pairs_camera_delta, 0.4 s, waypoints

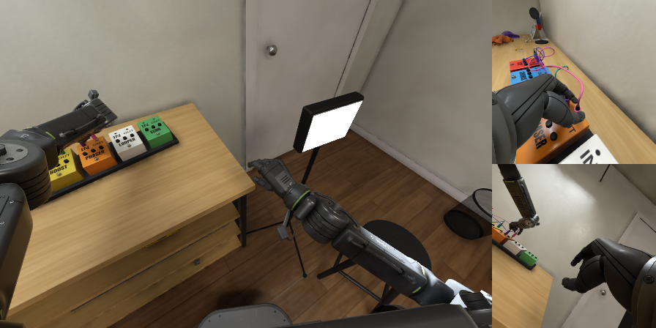R 20 21 505, -53 -10 84, -37 -86 -34, 15, tips 13 20 104, 13 59 105, 5 36 62, -8 34 55, -18 33 50. L -555 -117 683, -28 1 96, 91 -31 27, 10, tips 13 -24 104, 13 -56 106, 6 -37 58, -8 -34 51, -18 -34 47. Base. Head -6 49. Camera 559, 0 -65 -76

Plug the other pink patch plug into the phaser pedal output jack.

R: position x=+0 y=+0 z=+0 rotation rx=+0.0 ry=+0.2 rz=+0.5 grip=-1 index index_x=+0 index_y=+0 index_z=+0 middle middle_x=+0 middle_y=+0 middle_z=+0 ring ring_x=+0 ring_y=+0 ring_z=+0 little little_x=+0 little_y=+0 little_z=+0 | L: position x=-2 y=-1 z=-1 grip=-4 thumb thumb_x=-1 thumb_y=-4 thumb_z=+1 index index_x=+0 index_y=+6 index_z=+0 middle middle_x=+0 middle_y=+0 middle_z=+5 ring ring_x=+0 ring_y=+1 ring_z=+5 little little_x=+0 little_y=+1 little_z=+4 | base forward=+0 left=+0 turn_left=+0.0 | head pan=-0.1 tilt=-0.1
